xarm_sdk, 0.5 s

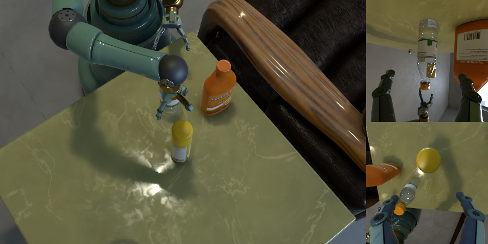R 526 -174 289, 0 0 -100, 17 -99 0, 80, tips 0 -46 96, 0 45 97. L 321 -25 148, 74 -56 -37, 61 80 0, 83, tips 0 50 96, 0 -50 97. Camera 887 -448 1272, -29 25 -92, 60 80 3
right.set_servo_cartesian([526.1, -174.1, 288.7, -179.9, 0.0, 9.9])
right.set_gripper_position(815)
right.move_thumb(0.0, -45.7, 96.5)
right.move_index(0.0, 45.1, 96.5)
left.set_servo_cartesian([320.8, -24.9, 147.9, 180.0, 68.0, 142.7])
left.set_gripper_position(850)
left.move_thumb(0.0, 49.6, 96.1)
left.move_index(0.0, -49.7, 96.5)

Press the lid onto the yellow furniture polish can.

finish()
